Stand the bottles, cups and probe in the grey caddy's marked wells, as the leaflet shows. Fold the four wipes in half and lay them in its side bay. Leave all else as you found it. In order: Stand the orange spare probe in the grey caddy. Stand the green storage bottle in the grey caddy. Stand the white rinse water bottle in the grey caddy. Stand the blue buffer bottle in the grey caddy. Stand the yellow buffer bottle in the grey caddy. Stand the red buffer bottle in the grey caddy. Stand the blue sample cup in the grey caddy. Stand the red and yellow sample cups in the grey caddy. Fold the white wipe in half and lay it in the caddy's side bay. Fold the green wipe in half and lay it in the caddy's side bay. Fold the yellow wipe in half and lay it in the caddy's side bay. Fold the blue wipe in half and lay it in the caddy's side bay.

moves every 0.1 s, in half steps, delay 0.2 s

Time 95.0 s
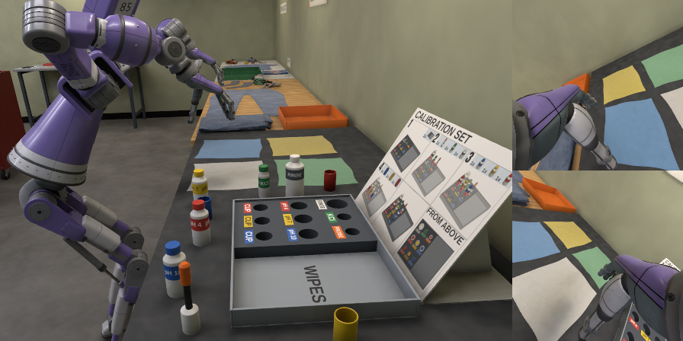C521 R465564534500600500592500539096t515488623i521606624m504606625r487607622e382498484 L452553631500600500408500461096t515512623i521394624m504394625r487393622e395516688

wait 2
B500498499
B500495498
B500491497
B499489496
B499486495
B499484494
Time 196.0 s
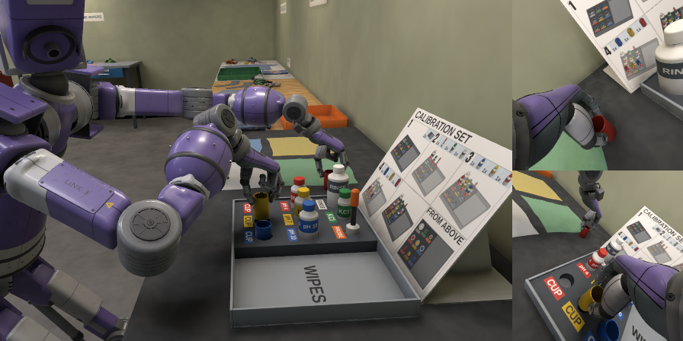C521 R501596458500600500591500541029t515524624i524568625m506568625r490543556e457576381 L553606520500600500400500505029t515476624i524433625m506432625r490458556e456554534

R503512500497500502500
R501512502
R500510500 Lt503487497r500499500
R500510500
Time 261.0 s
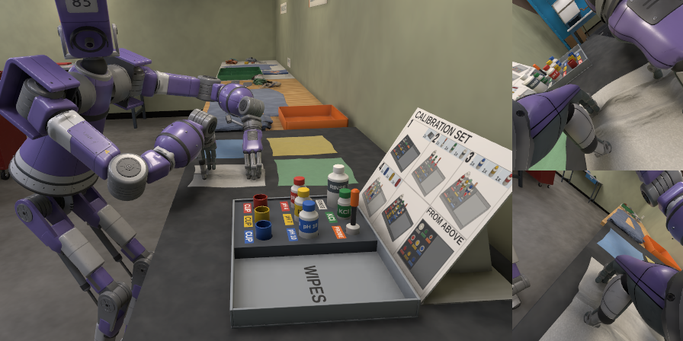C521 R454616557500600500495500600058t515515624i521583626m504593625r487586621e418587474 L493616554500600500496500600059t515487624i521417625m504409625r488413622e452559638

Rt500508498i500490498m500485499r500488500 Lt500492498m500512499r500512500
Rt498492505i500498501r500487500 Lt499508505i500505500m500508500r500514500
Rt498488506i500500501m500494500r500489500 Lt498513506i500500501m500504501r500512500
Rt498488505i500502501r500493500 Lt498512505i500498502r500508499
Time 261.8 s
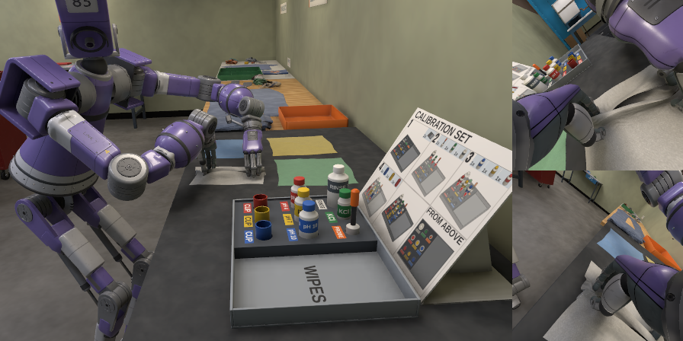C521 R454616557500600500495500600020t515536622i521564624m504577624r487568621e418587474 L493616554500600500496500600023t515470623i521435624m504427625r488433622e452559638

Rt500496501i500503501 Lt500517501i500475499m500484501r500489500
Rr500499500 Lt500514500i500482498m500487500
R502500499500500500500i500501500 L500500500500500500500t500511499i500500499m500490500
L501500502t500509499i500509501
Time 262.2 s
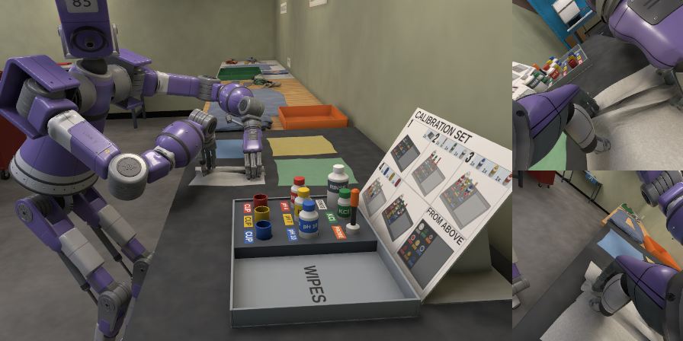C521 R454616557500600501495499600024t515532623i521566625m504577625r487567621e418587474 L493616555500600500496500600062t515489625i521406625m504416625r488417622e452559638

Lt500502500i500511502
Lt500495500m500503500
Lt500493500m500505500
R500502500 Lt500495500m500506500
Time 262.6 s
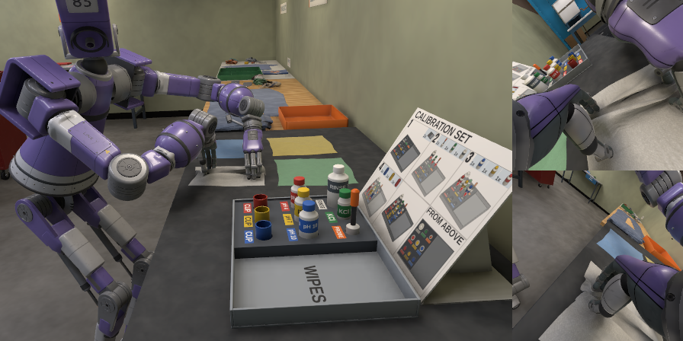C521 R454616557500600501495499600026t515530624i521567625m504576625r487567621e418587474 L493616555500600500496500600071t515497624i521414625m504409625r488415622e452559638

hold
Rt500499501 L500502500t500503500i500497499m500498500r500495500
R500504500t500489502i500509502m500507501r500509502 L500504500t500509500i500490499m500491500r500490500
R500506500t500471502i500522502m500521501r500522503 L500506500t500514500i500485499m500486500r500486500
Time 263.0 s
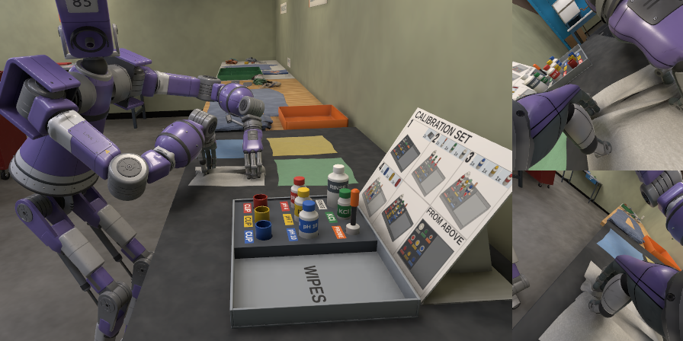C521 R454616557500600501495499600026t515530624i521567625m504575625r487567621e418587474 L493616555500600500496500600062t515492624i521415626m504414625r488415622e452559638

Rt500462500i500535499m500527501r500531502 L500506500t500518499i500487501m500478500r500484500
Rt500461498i500532498m500526499r500524499 Lt500517497i500492500m500477499r500488499
Rt501463493i500517497m500514498r500519497 Lt501513496i500495499m500479498r500493499
R501510494t501471491i500506498 Lt500503499i500496499m499484498
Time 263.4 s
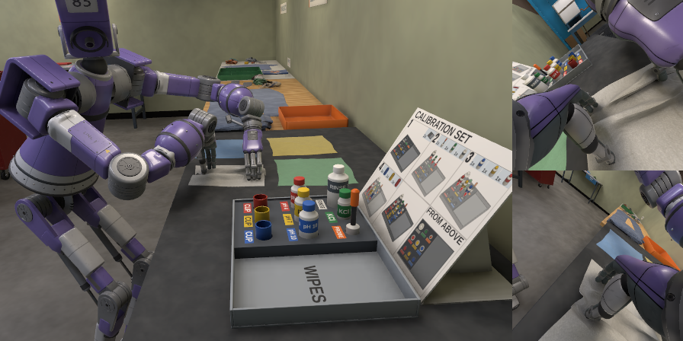C521 R454616558500600501495499600072t515510626i521596626m504598627r487593625e419587475 L493616555501600499496501600093t515508624i521398625m504402625r488398622e452559638

Ri500501500 Lt500498501
Rt500502501 Lm500499500
Rt500509504m500503500 Lm500508501
Rt500510504m500504500 Lt500498501m500510502
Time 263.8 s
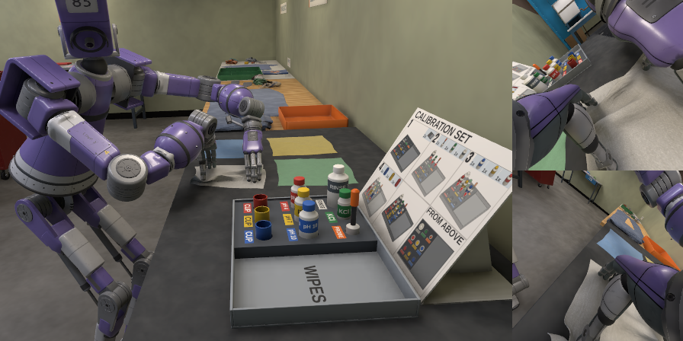C521 R454616557500600501495499600096t516477618i521606624m504605625r487606622e418587474 L493617555500600499496501600096t515514622i521395624m504383623r488393621e452559638

Rt500506502 Lm500508502
Lm500507502
Lm500508502
Rm500505501 Lm501508501
Lm501509501
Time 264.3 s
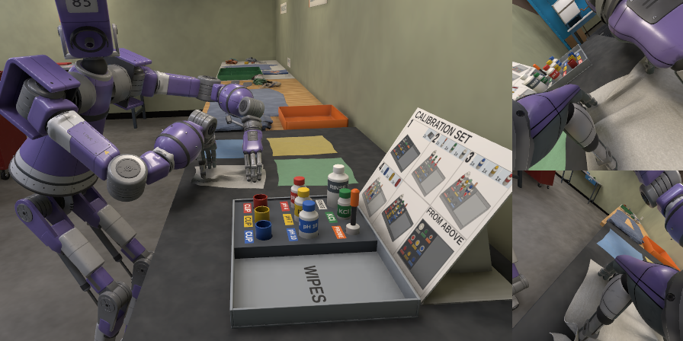C521 R454616557500600502495498600096t515487622i521605624m504605625r487606622e418587474 L493616554500600499496501600096t515512623i521394624m504390625r488393621e452559638

Rm499505500
Lm500507501
Lm500507501
Rm499506499
hold
Lm500506502
Rm500506499
hold
hold
Lm500505501
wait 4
Rt499501500 Lm500504501
hold
hold
hold
Rt500500501
hold
Lm500504500
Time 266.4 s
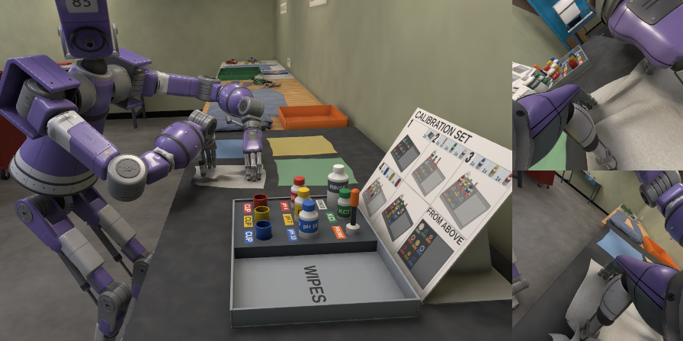C521 R454616557500600502495498600096t514488623i521605624m504607625r487606622e418587474 L493616554500600499496501600096t515512623i521394624m504394626r488393621e452559638

Rt501500500
Rm500504500
R501500502 L500500503
R500492503 L500492503
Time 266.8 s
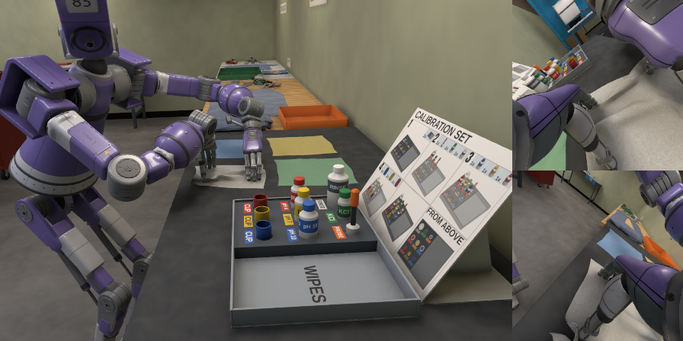C521 R454616557500600501495499600096t515488623i521605624m504607625r487606622e418587474 L493616554500600499496501600096t515512623i521394624m504394625r488393621e452559638

R500482503m500502500 L501482502
R500470500m500497500 L503470500m500499500
R500464500m500496500 L500464500m500497500
R500464500 L500464500m500496500
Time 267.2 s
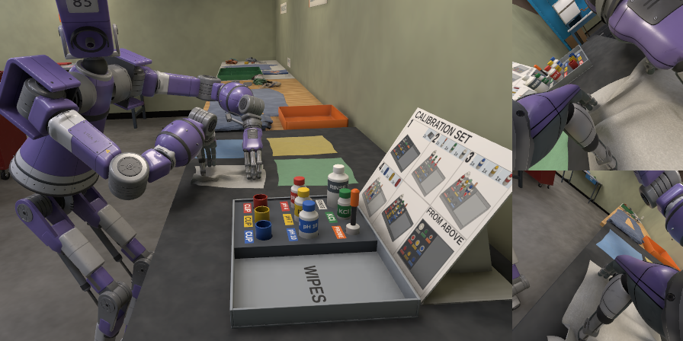C521 R454614557500600501495499600096t515488623i521605624m504611625r487606622e419586474 L493614555500600500496500600096t515512623i521394624m504398626r488393621e452558639

R501464502 L500464500
R501466502m500499500 L502466499
R500466500 L500466500
R500466500 L500466500
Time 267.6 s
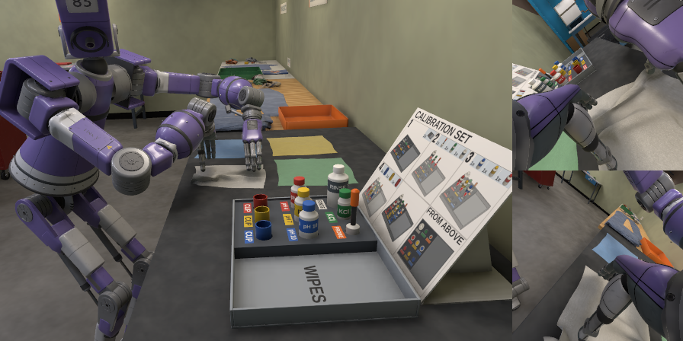C521 R454607557500600501495499600096t515488623i521605624m504607625r487606622e421583475 L493606555500600500496500600096t515512623i521394624m504394626r488393621e452556639

R500472500 L500470500
R500478500 L500480500
R500488500 L502488499
R500494500
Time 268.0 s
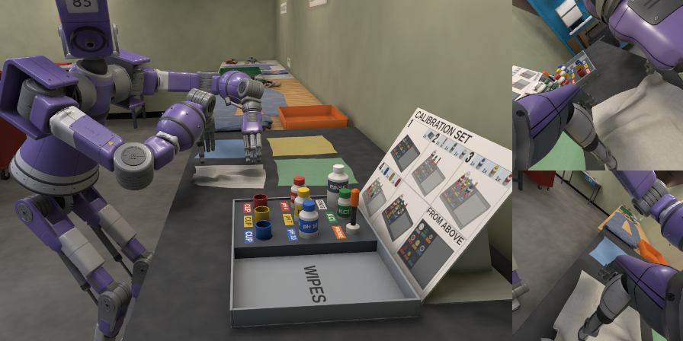C521 R454601557500600501495499600096t516488623i521605624m504606625r487606622e423580475 L493601555500600500496500600096t515512623i521394624m504394626r488393621e452554639

R500498500 L499498498
hold
L500498500
hold
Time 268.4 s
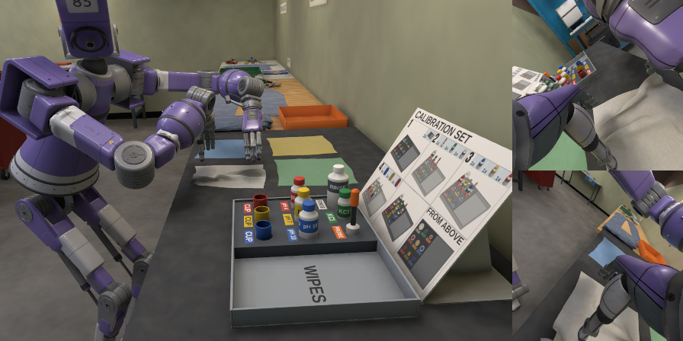C521 R454599557500600500495500600096t516488623i521605624m504606625r487606622e424579475 L493599554500600500496500600096t515512623i521394624m504394626r488393621e452553639

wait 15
Lt503484501
Lt504476503
Lt505460502
Lt503469501
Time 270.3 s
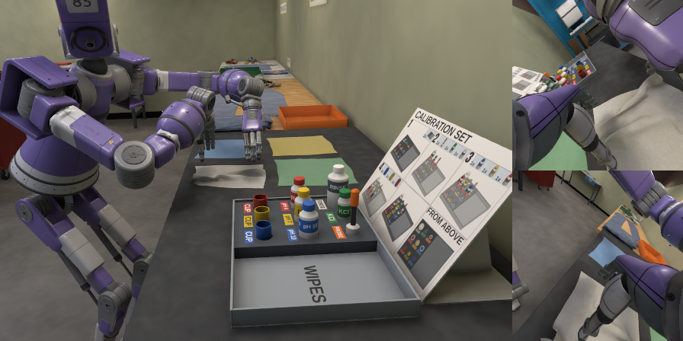C521 R454599557500600500495500600096t516488623i521605624m504606625r487606622e424579475 L493599554500600500496500600096t516508624i521394624m504394626r488393621e452553639

Lt502475499
hold
hold
hold
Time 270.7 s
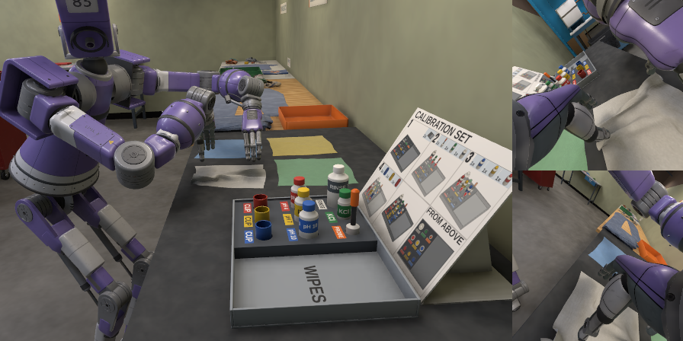C521 R454599557500600500495500600096t516488623i521605624m504606625r487606622e424579475 L493599554500600500496500600063t520472626i521394624m504394626r488393621e452553639

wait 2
Rt501510502
Rt503524502
Rt505537502
Rt504535500
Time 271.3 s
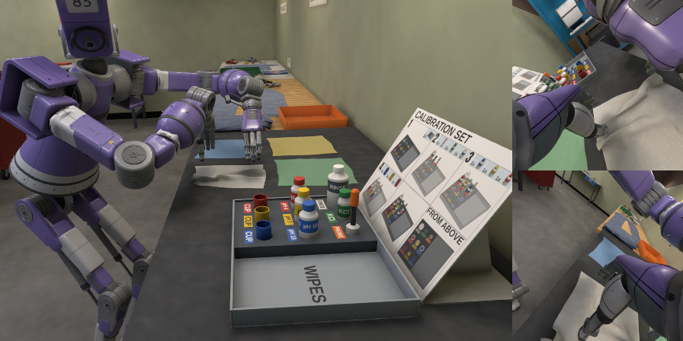C521 R454599557500600500495500600096t516490623i521605624m504606625r487606622e424579475 L493599554500600500496500600054t521463625i521394624m504394626r488393621e452553639

hold
hold
hold
hold
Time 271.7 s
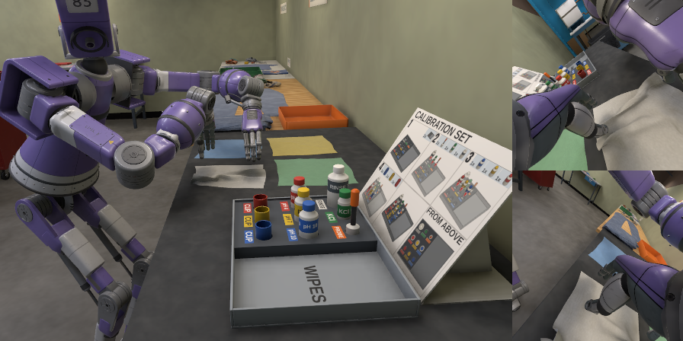C521 R454599557500600500495500600062t521529625i521605624m504606625r487606622e424579475 L493599554500600500496500600054t521463625i521394624m504394626r488393621e452553639

hold
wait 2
R501502504 L500502507
R499506508 L500506517
R499516518500502500500 L499510533500502500500
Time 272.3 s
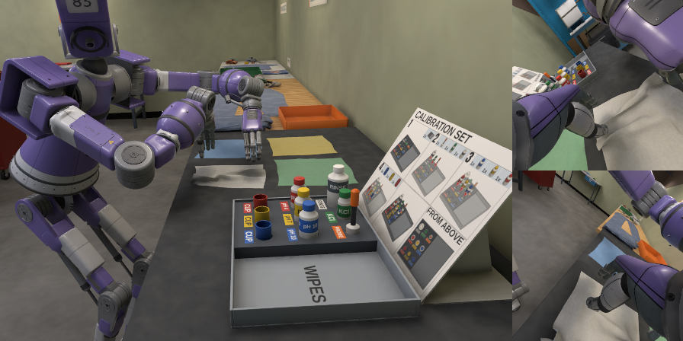C521 R454599557500600500495500600058t521533625i521605624m504606625r487606622e424579475 L493599554500600500496500600054t521463625i521394624m504394626r488393621e452553639

R496522525 L499514546e480494527
R496528528500502500500 L499516553500502500500
R496530525499504498500 L500516554500504500500
R497530520 L500518554
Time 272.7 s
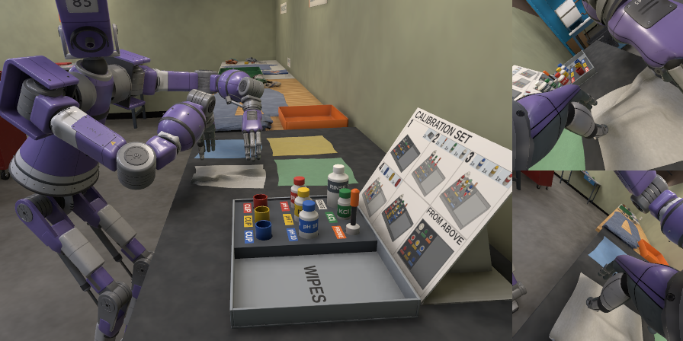C521 R454602561500600501496499600058t521533625i521605624m504606625r487606622e424581477 L493601560500600500497500600054t521463625i521394624m504394626r488393621e450553643

R498530511500500500500 L499520553501502502500
R499530506 L500524544501502502500
R500528500 L500528530
R499526498 L500532517
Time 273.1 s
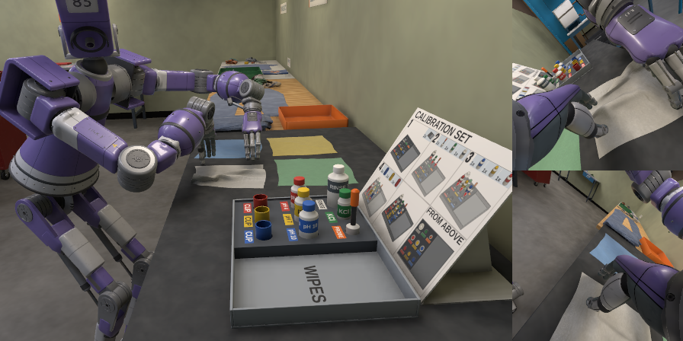C521 R453609565500600500497500600058t521533625i521605624m504606625r487606622e423584480 L492605573500600500499500600054t521463625i521394624m504394626r488393621e444553649

R500522500 L499534508
R501514502 L500530503
R502510499 L500526500
R500508500 L500520500
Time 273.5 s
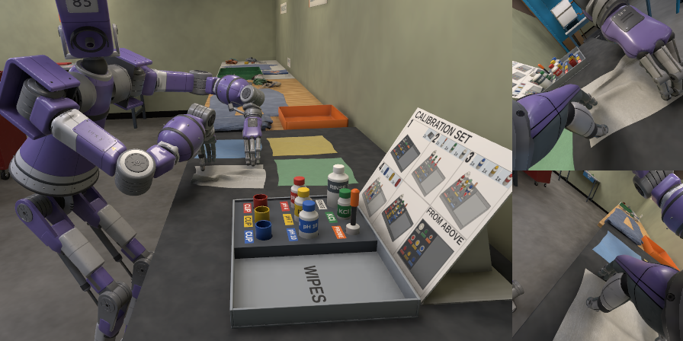C521 R453614565500600500497500600058t521533625i521605624m504606625r487606622e421586480 L492611576500600500499500600054t521463625i521394624m504394626r488393621e443554650

R500508500 L500514500
R500508500 L500510500
R500506500 L500508500
R500506500 L500508500
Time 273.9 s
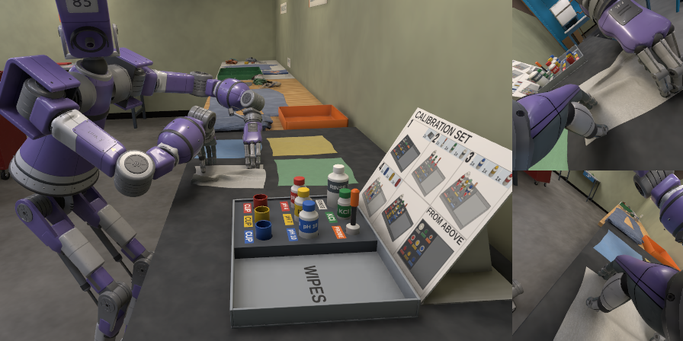C521 R453615565500600500497500600058t521533625i521605624m504606625r487606622e421587480 L492615576500600500499500600054t521463625i521394624m504394626r488393621e443556650

R500504500 L500506500
R500506500 L500506500t500499499
Lt498501499
Lt497503499
L499506498t496503499
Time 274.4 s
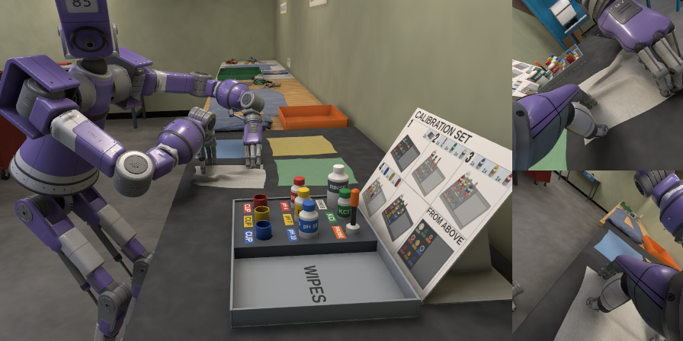C521 R453616565500600500497500600058t521533625i521605624m504606625r487606622e420587480 L492616576500600500499500600054t521463625i521394624m504394626r488393621e443556649

Lt496500498
L500506500t498498498
hold
hold
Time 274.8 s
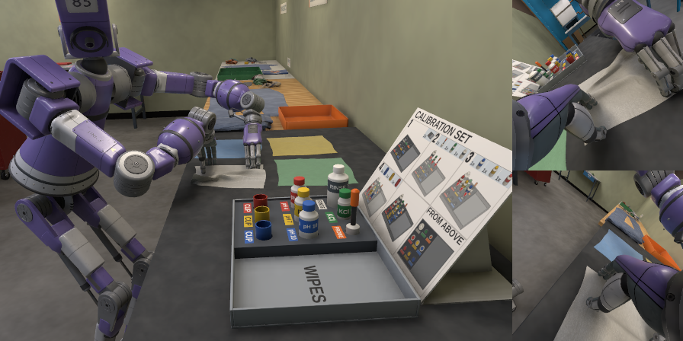C521 R453616565500600500497500600058t521533625i521605624m504606625r487606622e421587480 L492616576500600499499501600055t517464623i521394624m504394625r488393621e443556650

R500506500497500500500 L500504500503500500500
R500506500496500501500
R500506500496500501500 L500504500506500501500
hold
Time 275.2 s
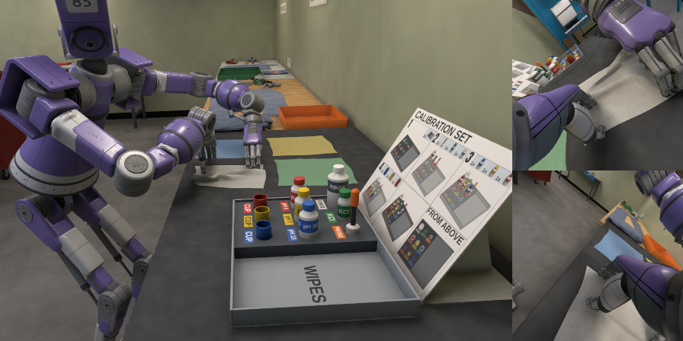C521 R453616565501600499497501600058t521533625i521605624m504606625r487606622e421587480 L492616576500600499499501600053t517463622i521394624m504394625r488393621e443557650

hold
hold
Lm500514500r500510501
Li500505502m499518501r499516503
Lm499518501r499515502
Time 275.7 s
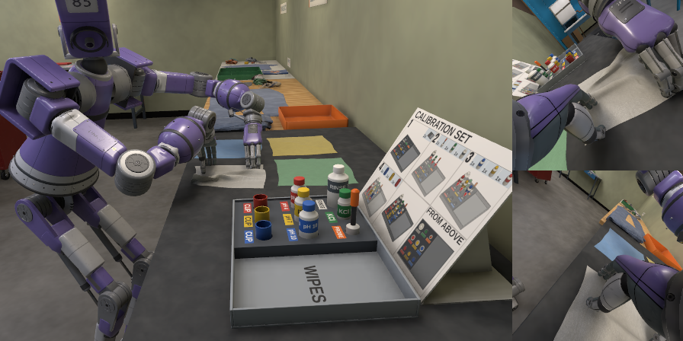C521 R453616565501600498497502600058t521533625i521605624m504606625r487606622e421587481 L493616576500600501499499600053t517463622i521394624m504394625r488394621e443556649

R500506500 Li500505501m500517500r500511500
Li500503501r500507499
Li500504501m500511500r501506498
Li500505501
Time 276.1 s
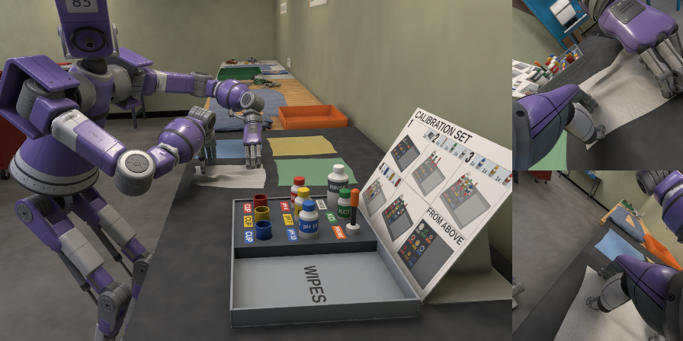C521 R453616565501600498497502600058t521533625i521605624m504607625r487606622e421587481 L493616575500600500499500600044t517463622i521400626m504408625r487412623e443556649

Li500501500r500502499
Li500502500
Li500503500
Li500504500
Li500504500
Li500505500
Ri500499500m500493500r500494500 Li500506500
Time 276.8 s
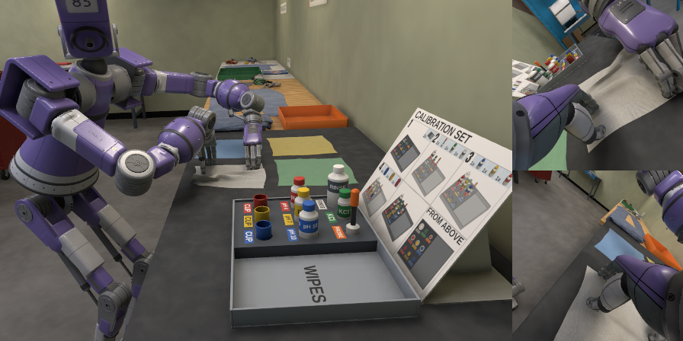C521 R453616565501600498497502600058t521533625i521605624m504607625r487606622e421587481 L492616575500600501499499600038t517463622i521407626m504411625r487417621e443556649

Ri501494502m500482501r500485502 Li500506500
Ri501493502m500482501r500485502 Li500505499
Ri500493502m500483501r500487501 Li500505499
Ri500497500m500486500r500492499 Li500505499
Ri500497500r500494498
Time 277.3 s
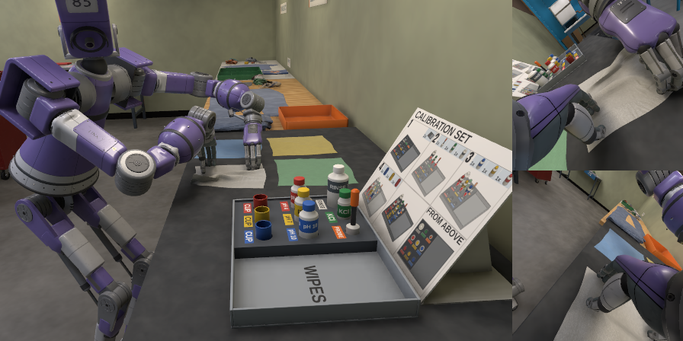C521 R453616565501600498497502600050t521532625i522600626m504596625r487592624e421587481 L492616575500600500499500600035t517463622i521414626m504412626r487417621e443556649

Ri500497500r500496498 Li500501500
Ri500494500r500498499
Ri500493500
Ri500493500
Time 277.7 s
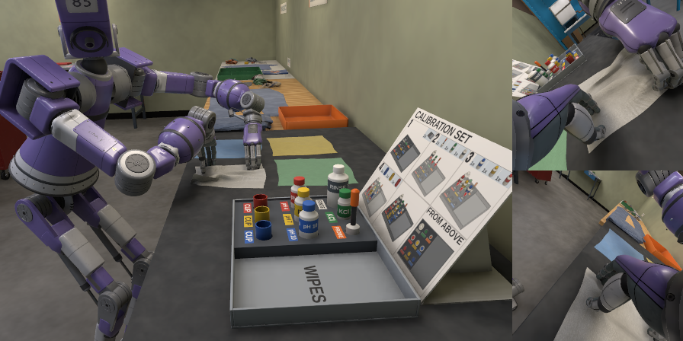C521 R453616565501600499497501600044t521533625i521596626m504589625r487584621e421587481 L492616575500600500499500600033t517463622i521417625m504412626r487417621e443556649

Ri500493500
Ri500493499
Ri500494499
hold
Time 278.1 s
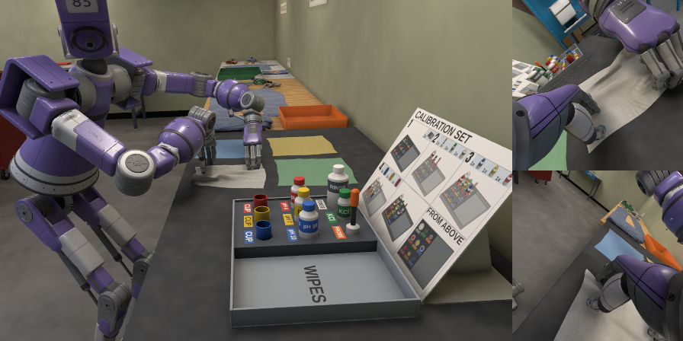C521 R453616565501600499497501600040t521533625i521589626m504587625r487583621e421587481 L492616575500600500499500600033t517463622i521417625m504412626r487417621e443556649

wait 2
L500502503501500502500
L500496503
L500488503
L500480500500498500500
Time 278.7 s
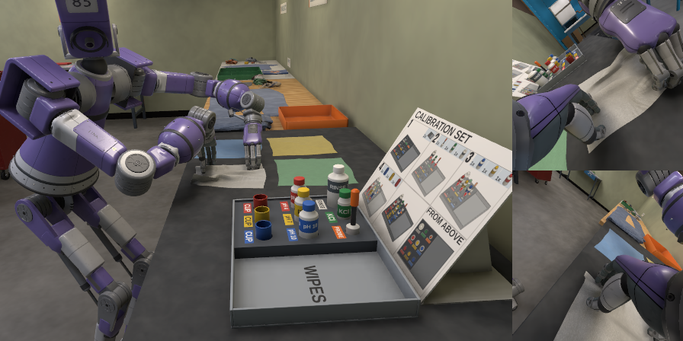C521 R453616565501600498497502600037t521533625i521584625m504587625r487583621e421587481 L492616575500600500499500600033t517463622i521417625m504413626r487417621e443556649

L500480500
L501484502500498500500
hold
L502498499
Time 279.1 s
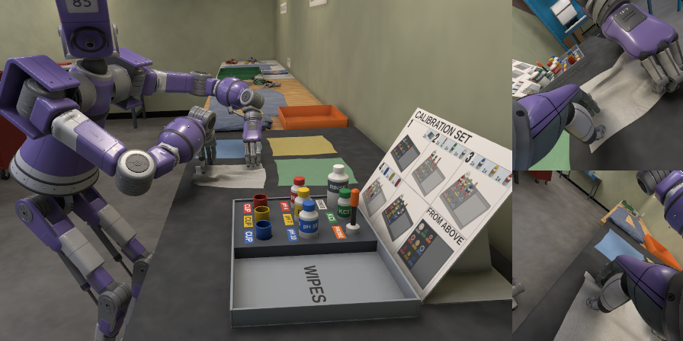C521 R453616565501600498497502600037t521533625i521584625m504587625r487583621e421587481 L492613576500600501499499600031t517463622i521417625m504417626r487417621e443555650

hold
hold
Lt501512502i500491500m500491500r500492500
Lt502512502i499495501m500482500r501486500
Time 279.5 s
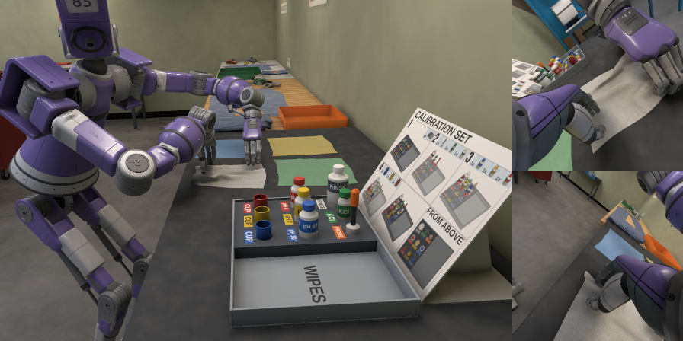C521 R453616565501600498497502600037t521533625i521584625m504587625r487583621e421587481 L492612576500600501498499600031t517463622i521417625m504417626r487417621e443555650

Lt503510502i499496501m500482500r501487500
Li500497501m500486499r500490500
Li500495500r500493500
Li500494500r500493500
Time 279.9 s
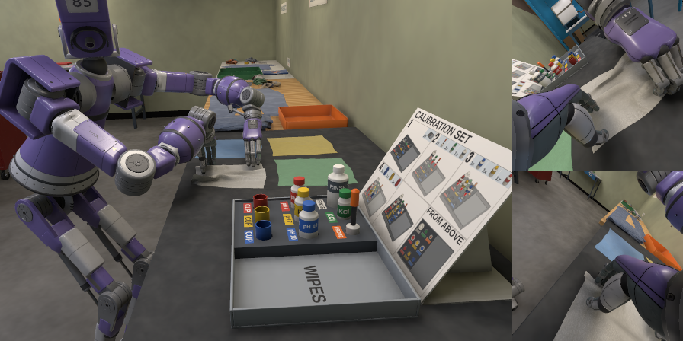C521 R453616565501600498497502600037t521533625i521584625m504587625r487583621e421587481 L492612576500600501498499600050t518472624i520411626m504404626r488406622e443555650

Li500494499r500494500
Li500495499
Li500495499
L500500500i500497500
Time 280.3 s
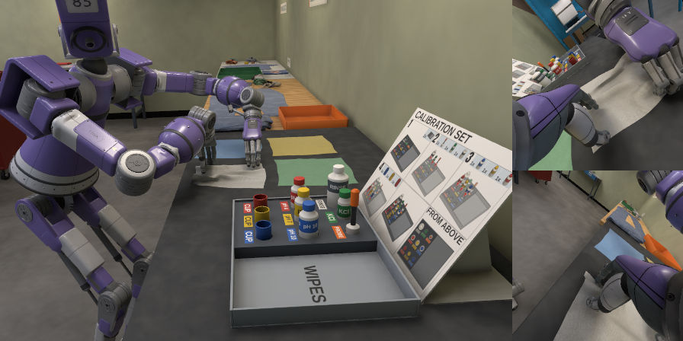C521 R453616565501600498497502600037t521533625i521584625m504587625r487583621e421587481 L492612576500600501498499600061t520475624i520404626m504394625r488395622e443555650

hold
Li500497499
Li501495498
L500506500
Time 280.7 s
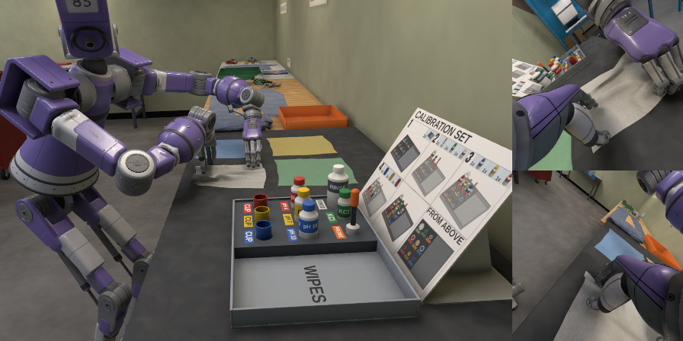C521 R453616565501600498497502600037t521533625i521584625m504587625r487583621e421587481 L492612576500600501498499600063t520475624i520399626m504394625r488393622e443555650

L502510499i500499500
L502514499i500502501
L502514499i500501501e502496499
L500512500i500499499
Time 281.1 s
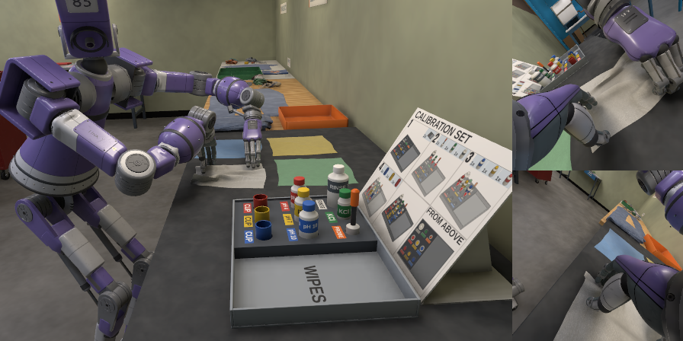C521 R453616565501600498497502600037t521533625i521584625m504587625r487583621e421587481 L492613576500600501498499600065t520475624i521395624m504394625r488393622e443555650

L502508499i500498499
L500510500
L500508500i500502501
L499508498i500502501
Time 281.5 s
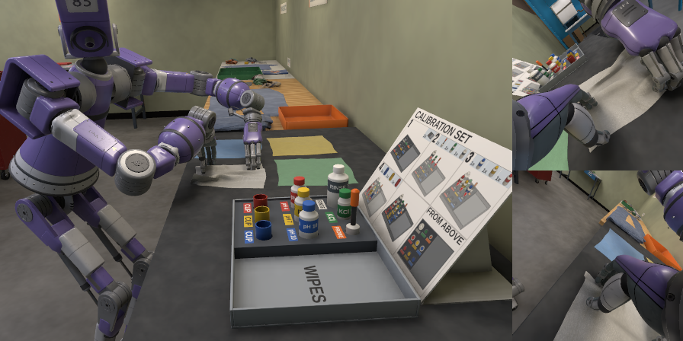C521 R453616565501600498497502600037t521533625i521584625m504587625r487583621e421587481 L492615576500600501498499600065t520475624i521396624m504394625r488394622e443555649

L499506498i500501500
L500506500i500498499
L500506500i500498500
Li500501501
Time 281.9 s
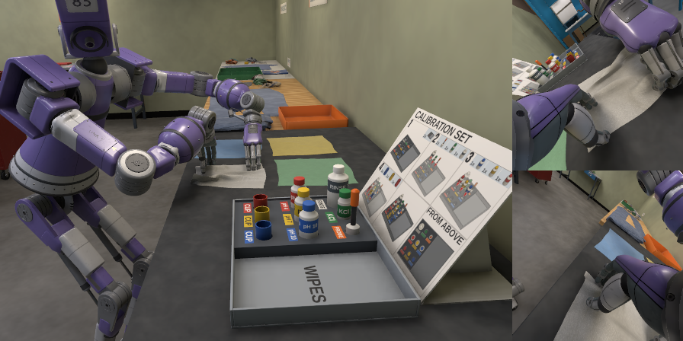C521 R453616565501600498497502600037t521533625i521584625m504587625r487583621e421587481 L492616576500600500498500600064t520475624i521396625m504395625r488394622e443556649

Lt500500501i500501501
Li500499500
hold
hold
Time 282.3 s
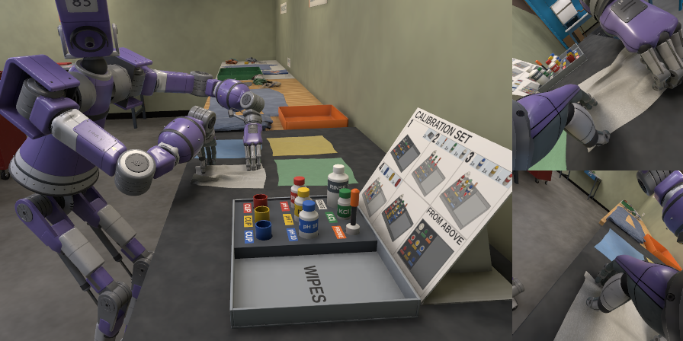C521 R453616565501600498497502600037t521533625i521584625m504587625r487583621e421587481 L493616576500600500498500600065t520475624i521395624m504394625r488394622e443556649

Lt498515500i500502501m500515501r499509501
Lt499507500i500506502m500518501r499514502
Lt500498500m500518501r500513502
Lt501494500i501501500m500515500r500510500
